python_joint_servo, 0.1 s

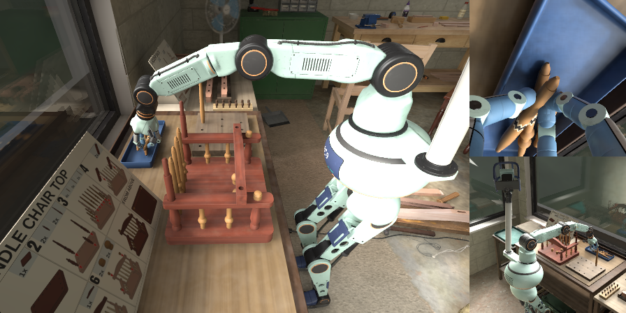R joints 7 76 34 -12 47 0, 753 -134 54, 28 -20 -94, 96 2 28, 5, tips 0 -22 145, 5 1 147, -5 1 147. Torso joints 301. Base. Camera 439 707 633, -3 -79 -61, -100 3 1
arm.servo_j([0.120, 1.320, 0.595, -0.207, 0.823, 0.008])
arm.gripper.move(0.005)
arm.move_thumb(0.000, -0.022, 0.145)
arm.move_index(0.005, 0.001, 0.147)
arm.move_middle(-0.005, 0.001, 0.147)
torso.move(0.301)
base.move(0.000, 0.000, 0.000)

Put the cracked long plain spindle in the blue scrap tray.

arm.servo_j([0.119, 1.331, 0.587, -0.208, 0.819, 0.010])
arm.gripper.move(0.022)
arm.move_thumb(0.000, 0.000, 0.135)
arm.move_index(-0.025, -0.015, 0.121)
arm.move_middle(0.025, -0.014, 0.121)
